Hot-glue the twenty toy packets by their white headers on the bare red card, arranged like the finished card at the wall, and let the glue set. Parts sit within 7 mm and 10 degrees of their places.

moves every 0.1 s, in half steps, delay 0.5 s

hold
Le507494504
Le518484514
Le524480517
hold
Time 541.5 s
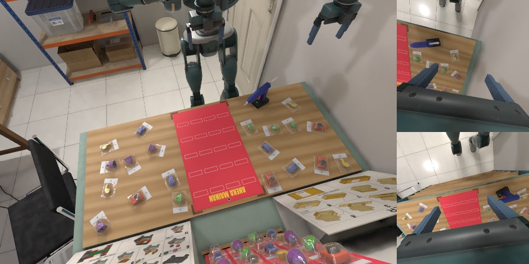C559 R503629428499600500597501525110e429585438 L616624425500600499597500525110e562558477

Le510492506
L500500500
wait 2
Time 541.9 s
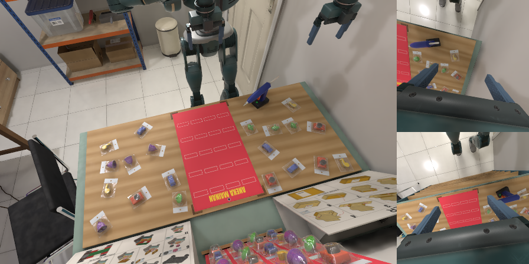C559 R503629428499600500597501525110e429586438 L616625425500600499597500525110e564557478

hold
L500500500 B500498501
B499495504
B498492507
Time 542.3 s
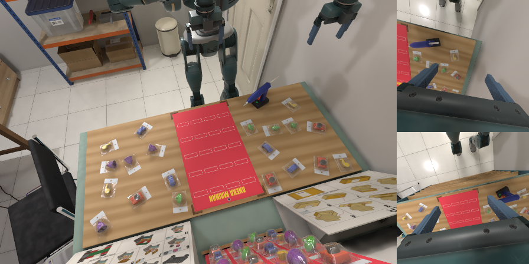C559 R503629428499600500597501525110e429585438 L616624425500600499597500525110e567555480

B498488509
B498485511
B497482513
B497479515
B496476518
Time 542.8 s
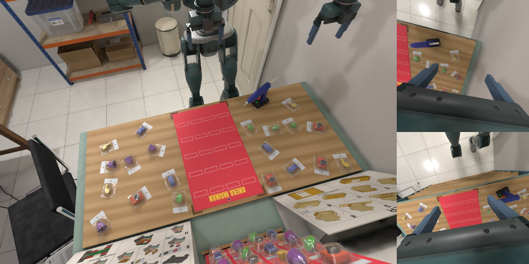C559 R503629428499600500597501526110e429585438 L615625426500600499597500525110e566555480

B496473520
B496471522
B496469523
B495468524
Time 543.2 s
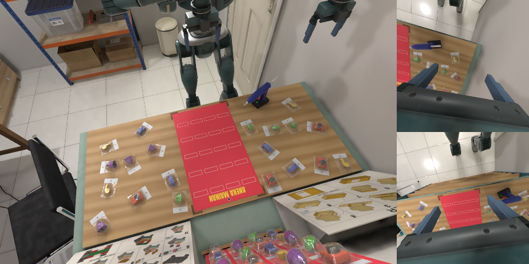C559 R499629427499600500596501529110e426585434 L612625429500600499596500529110e561555481

B495466526
B495464527
B495462528
B494461529
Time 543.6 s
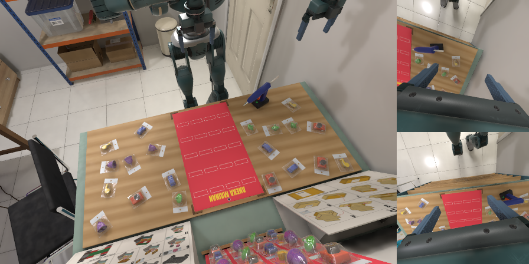C559 R494629425499600499594501535110e420585428 L606624434500600499594500535110e553555483

B494461529
B494461529
B495461529
B495461529
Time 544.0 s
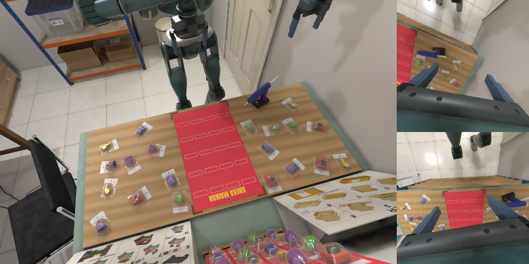C559 R487629422499600499590501543110e414585420 L598624440500600499591500542110e542555484

B495461529
B494462529
B494463528
B495465526
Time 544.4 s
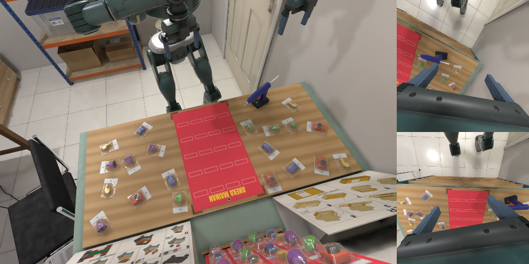C559 R480629418499600499586501550110e407585409 L589624446500600499587500550110e529555485

B495466525
B495468524
B496470522
B496473521
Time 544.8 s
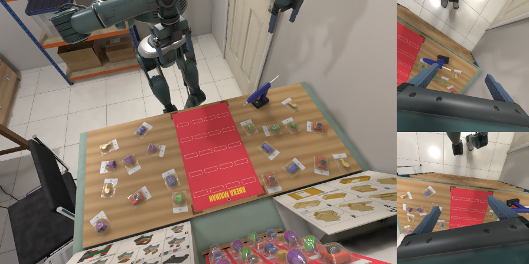C559 R473629413500600499582501558110e401585398 L579624451500600499582500557110e516555485

B496475519
B497478517
B497481514
B497484512
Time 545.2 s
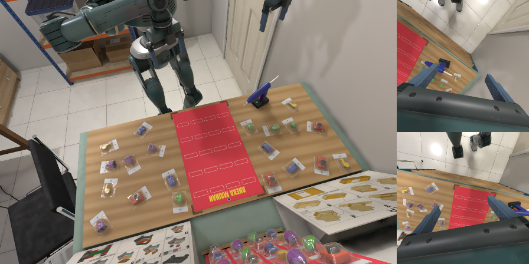C559 R468629409500600499577501564110e397585388 L571624454500600499577500563110e505555483

B498487510
B499490508
B499493505
hold
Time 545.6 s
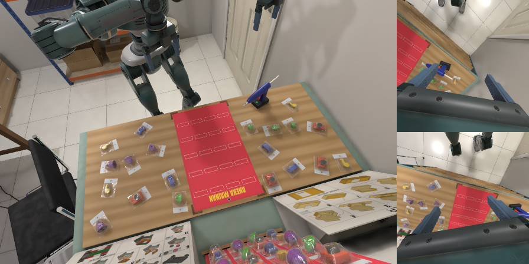C559 R464629405500600499573501568110e395585381 L564624456501600499574500568110e496555482

hold
hold
hold
hold
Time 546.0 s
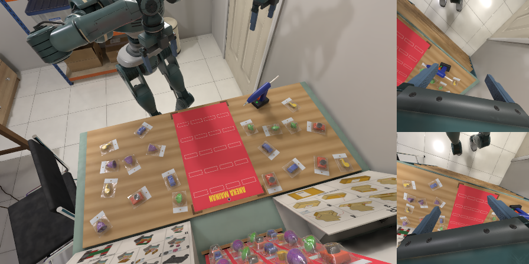C559 R462629404500600499571501570110e393585376 L561624457501600499572500570110e492555481

hold
L504500501500500498500
L522498499500498492500
L551494496500494484500
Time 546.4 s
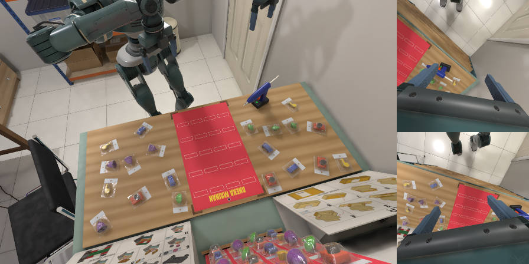C559 R462629404500600499571501570110e393585376 L561625458500600499572500570110e491555480

L583488495501492471500e516526480
L609480493501492459500e518538473
L628468485502494448500e521548468
L636454477505498441500e525556465
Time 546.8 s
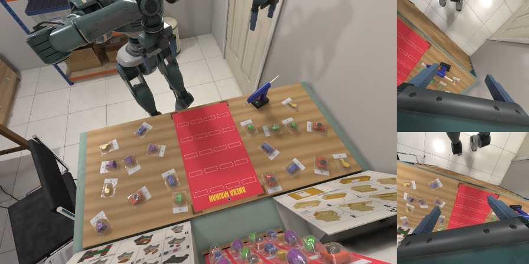C559 R462629404500600499571501570110e393585376 L562624458502600499572499570110e491555480

L635440461507504435500e524562464
L621432439506512431500e520568464
L599430415508520430500e517572465
L573436391509526434500e514572470
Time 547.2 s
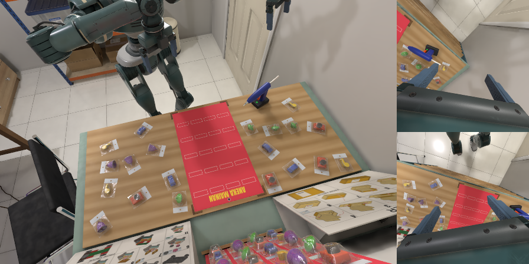C559 R462629404500600499571501570110e393586376 L581621456526597501565482574110e495560477

L544450371511532442500e511570477
L516468365511536450500e507566478
L494488370509536459500e501560479
L481502383507532470500
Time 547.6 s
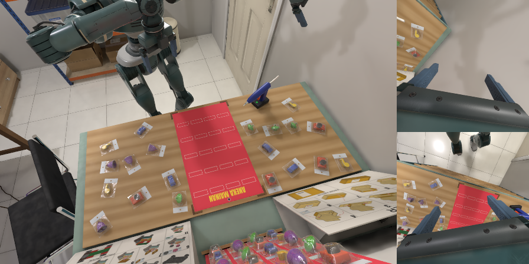C559 R462629404500600499571501570110e393585376 L609607447567574503551450570110e501573470

L477508411505524478500
L483508446503516487500
L492504475
hold
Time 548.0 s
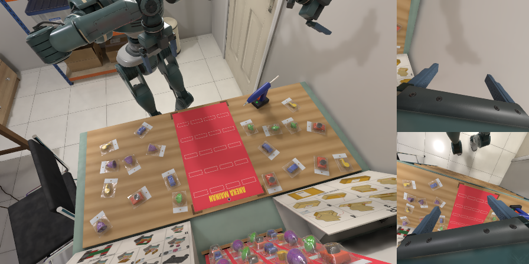C559 R462629404500600499571501570110e393585376 L617597421590542489540426554110e504588464

hold
hold
hold
hold
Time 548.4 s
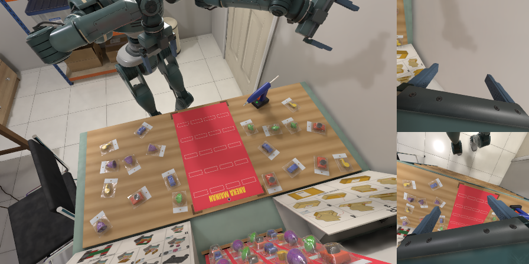C559 R462629404500600499571501570110e393585376 L613598404593529477537419545110e504596462

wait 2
L500498502
L502498501500500498500
L503496503498500499500
L505494505494498499500
L508486508490496500500
L513484511488494501500
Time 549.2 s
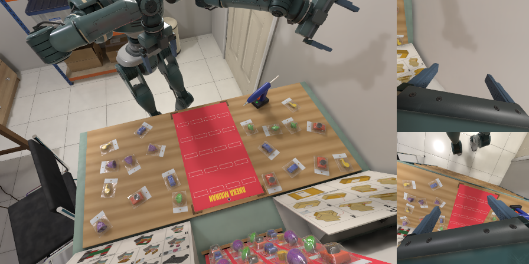C559 R462629404500600499571501570110e393585376 L613598404593529476537419545110e504596462

L516480515484494500500e508506506
L516478517479494499500e508508500
L517472519477492499500e507504504
L517466521475492498500e509500504
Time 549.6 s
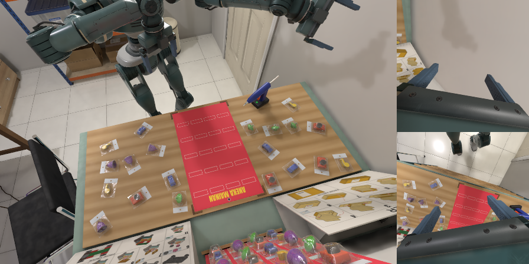C559 R462629404500600499571501570110e393585376 L614597405593528476536419547110e504596462

L520466522473492498500e512502507
L520462522469492497500e514506507
L520456522467494497500e512500507
L517452521464494496500e512502509
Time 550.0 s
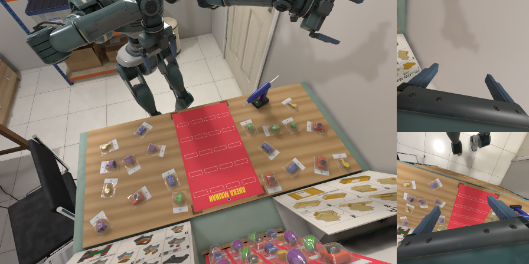C559 R462629404500600499571501570110e393586376 L617593408594525477534426558110e506597463

L515448521462494495500e514500507
L512450518462496495500e514504507
L512444516460498495500e515504513
L507446511458502495500e517508510
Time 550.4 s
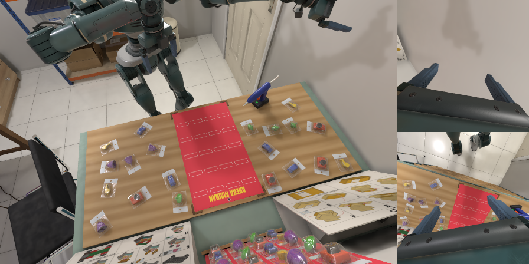C559 R462629404500600499571501570110e393586376 L621585413596518478528439574110e508597465

L503446505458504495500e519506512
L499446502456506496500e517508510
L495448495456508496500e515504511
L489452488458512497500e515506511
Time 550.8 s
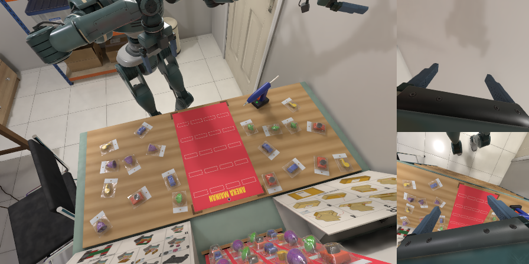C559 R462629404500600499571501570110e393585376 L624574417597509478524462589110e511597466

L486456483459514499500e515506513
L482462475459518499500e517510512
L479468470461520501500e517510512
L475480463462522505500e515512513
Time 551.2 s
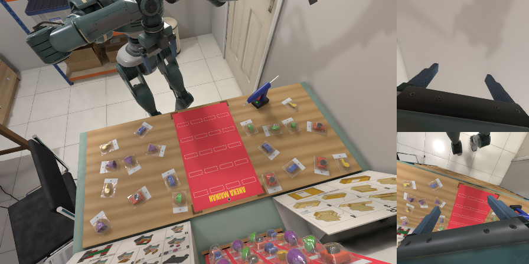C559 R462629404500600499571501570110e393585376 L624561419597497474526492596110e515599469

L471490455465524508500e516512515
L470498451469526509500e516512515
L470504450476528503500e517514512
L471502453489526490500e521518522
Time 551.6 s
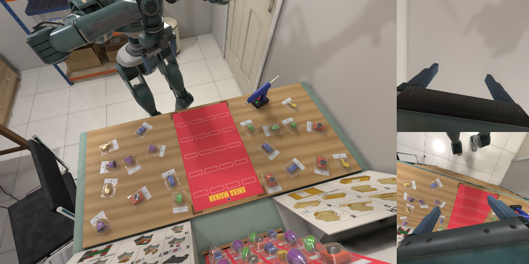C559 R462629404500600499571501570110e393586376 L621551415593486466536521591110e518600472

L476492469509516467500e526518525
L486480493528500444500e530516530
L497474515543482430500e530510534
L504474526553472428500e532500540
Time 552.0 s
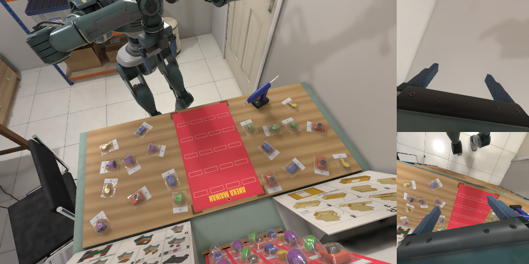C559 R462629404500600499571501570110e393585376 L614548406586479454550545574110e522602474

L499478521555470428500e530496540
L484482504557472429500e520496534
L460488478556480434500e518490527
L441498456554488440500e513488522
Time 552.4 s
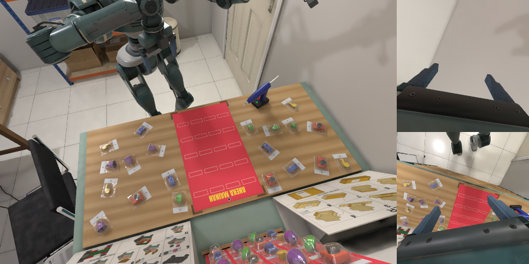C559 R462629404500600499571501570110e393586376 L609547399574465443566528570110e527606479

L430508444549494446500e510484516
L425520441546498450500e508488515
L430534444544500453500e508490515
L437546449543500455500e507490513
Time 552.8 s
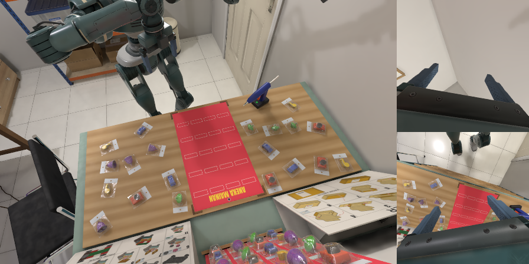C559 R462629404500600499571501570110e393585376 L607542402564450441546464581110e533606487

L444558455542500459500
L452566462538500462500
L460570468537502465500
L467574473535502467500
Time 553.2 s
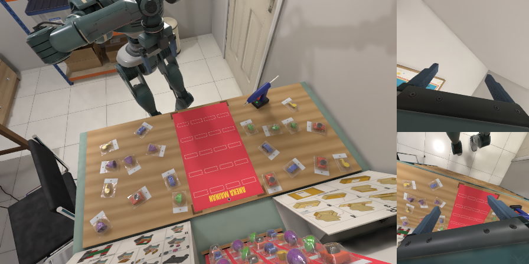C559 R462629404500600499571501570110e393586376 L593545391547451427516423561110e535603492

L473572480532502470500
L478572485531502472500
L483570490529502477500
L487564495526502480500
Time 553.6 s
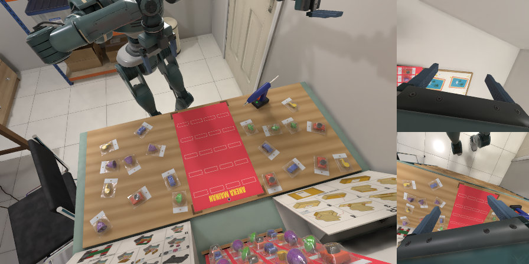C559 R462629404500600499571501570110e393586376 L580557381535463414488407535110e536601495

L489558498523502482500
L492554500519502483500
L496544501515502486500
L498538500512502491500
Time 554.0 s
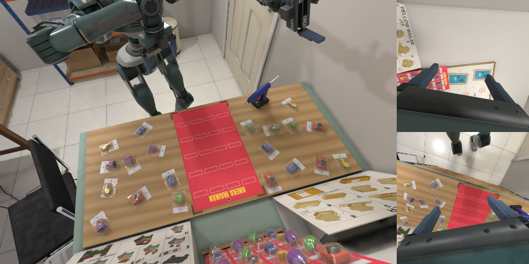C559 R462629404500600499571501570110e393586376 L574574376527479406466407511110e537599498

L498528500511502493500
L498520500507502494500
L499508502503500497500
hold
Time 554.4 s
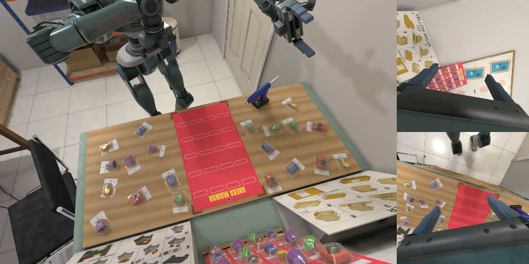C559 R462629404500600499571501570110e393586376 L572587375524491403452412496110e538598500

hold
hold
hold
hold
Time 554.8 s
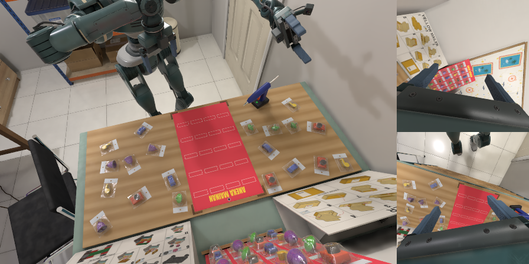C559 R462629404500600499571501570110e393586376 L572594375522497403447416490110e538599500

hold
L500500498
hold
L500502498
hold
L500500500
L499502502
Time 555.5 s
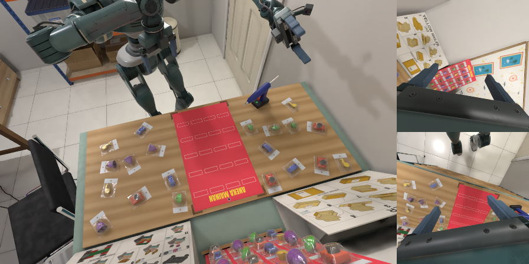C559 R462629404500600499571501570110e393586376 L572594375523498403447416489110e538597501

L497510505502502500500
L493522512505506497500
L485550532510516489500
L479568560514522480497
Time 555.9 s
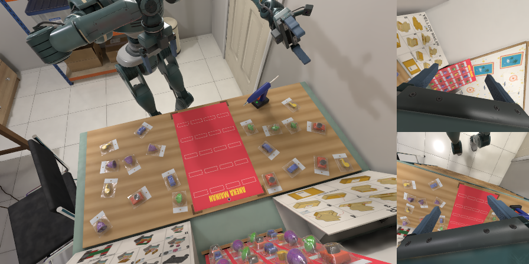C559 R462629404500600499571501570110e393586376 L572594375523498403447416489110e538598500

L480568593517524467500
L477556612518526455500
L478548618521524448497
L484542615524520445500
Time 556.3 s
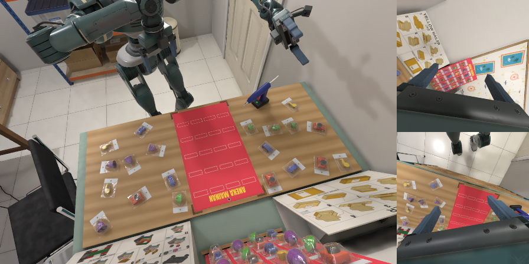C559 R462629404500600499571501570110e393586376 L571597376521500402446417489110e539599502

L486540606529514446497
L487542593533508449500
L490544580535502457497
L493548567537496463500
